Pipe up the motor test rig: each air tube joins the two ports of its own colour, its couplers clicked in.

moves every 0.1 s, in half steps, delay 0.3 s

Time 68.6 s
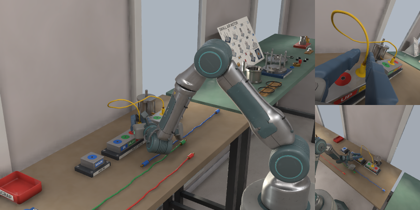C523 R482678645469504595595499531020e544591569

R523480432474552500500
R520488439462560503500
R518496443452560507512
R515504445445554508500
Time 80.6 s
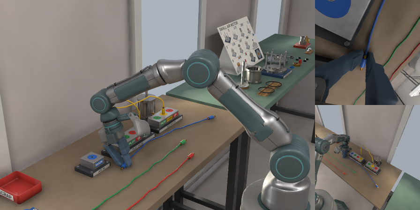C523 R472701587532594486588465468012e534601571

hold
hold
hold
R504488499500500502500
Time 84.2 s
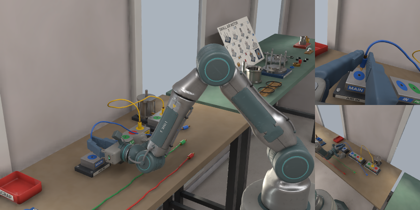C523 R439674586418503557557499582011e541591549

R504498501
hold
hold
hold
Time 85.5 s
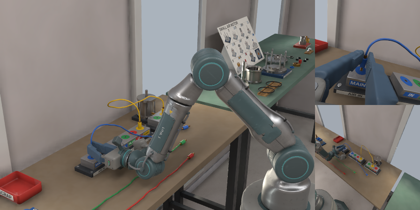C523 R439680586418502557557501582011e536595549

R500540500
R500542500497500492500
R500536500
R502520500
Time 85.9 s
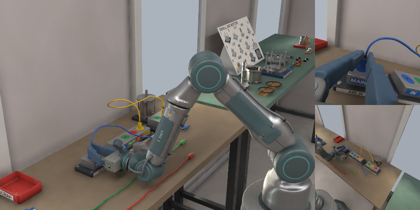C523 R439682587418501557557501582012e534597550

R502506500499500494500
R502498500499500496500
R502492500500498498500
R502490500500498500500
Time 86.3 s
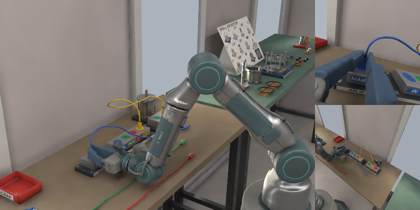C523 R439683587418502558558501582011e534597549

hold
hold
R504496499500500500500
hold
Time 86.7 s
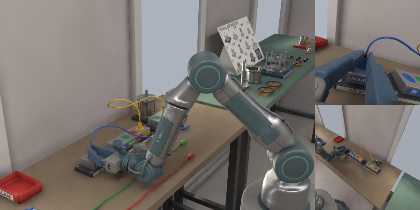C523 R439683587418503557557500582011e535597550

hold
hold
R504496499500500500510
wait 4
R511492494500498500500
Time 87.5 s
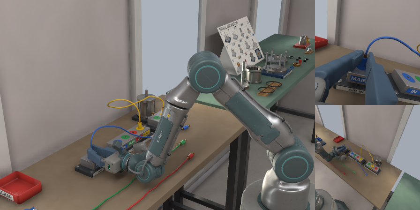C523 R439683587418502557557500582021e535596549

R522482487
R542460484494500503500
R559444488487504506500
R573432504470516516500
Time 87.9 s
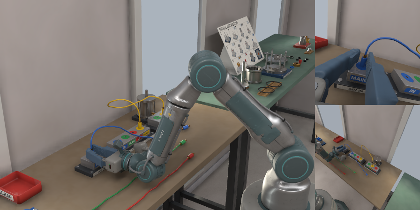C523 R441681585418503557557500582021e537595549

R582430521455528524500
R581438533444536530500
R576448540442540534511
R571462545442540536500
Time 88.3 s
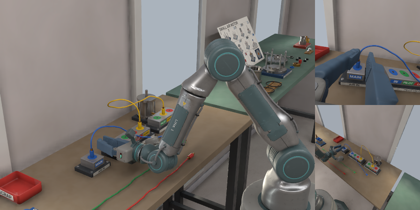C523 R454670586423506564563520575021e551584547

R565468547445542538500
R563474548445542538500
R559478548447542540500
R559484548449542541500
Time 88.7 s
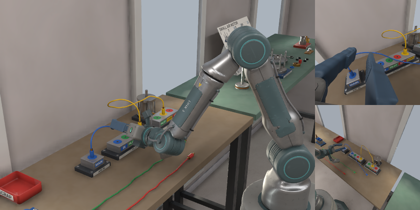C523 R469661594440518578569560540032e567576547

R557486547451544541500
R555490545453544541500
R553492545453544541500
R551496545455546543500
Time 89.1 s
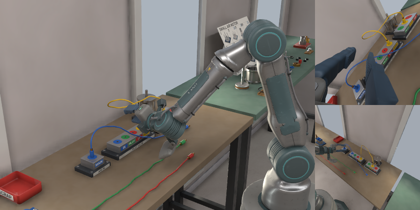C523 R480658603457533584553585494032e577572549

R549496544458548544500
R549500544460548544500
R549500544460548544500
R547502544462550544500
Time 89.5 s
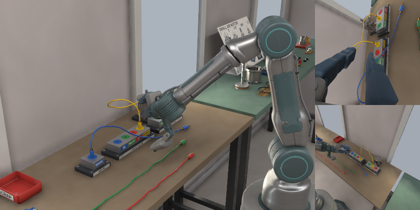C523 R490657612472549582518587454032e585570551

R544504542464552543500
R542506543466552543500
R544506542468552543500
R542508543468554543500
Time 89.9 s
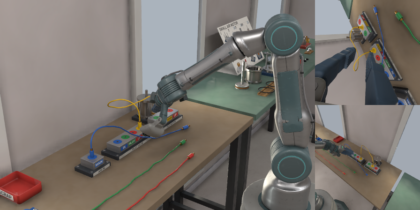C523 R499658621482564575472569434032e590569553

R540512543470556543500
R538514543470556543500
R538514541472556542500
R538514541473556540500
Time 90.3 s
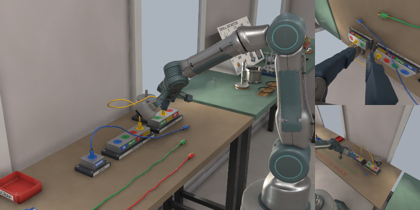C523 R507661630487576564430539440032e593569554

R536516541473558540500
R534520542473560540500
R532522542475560540500
R530526542475560540500
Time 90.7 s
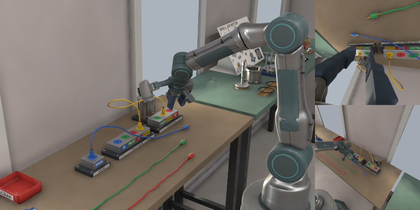C523 R514664639487584553405505470032e593569557

R530528542475560538500
R528532543477562536500
R526536541477562536500
R524544543477562536500
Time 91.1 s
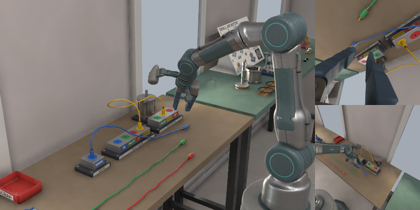C523 R520670648483589542404475514032e592570562

R522554543474562534500
R515564538477550523500
R510570531481536511500
R504560518488518502500
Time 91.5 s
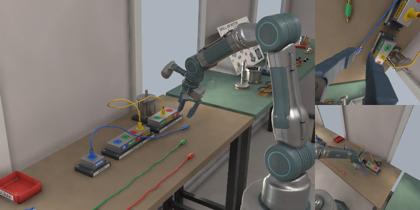C523 R524679657478591535429461558032e589572570

R503542506494506499500
R502518500498500498500
hold
hold
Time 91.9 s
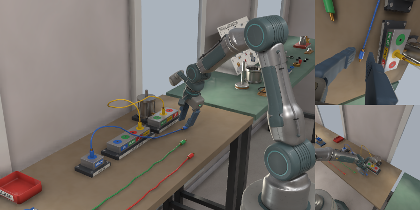C523 R525691661479594528441465573032e584576580

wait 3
R499498496
R499496494
hold
hold
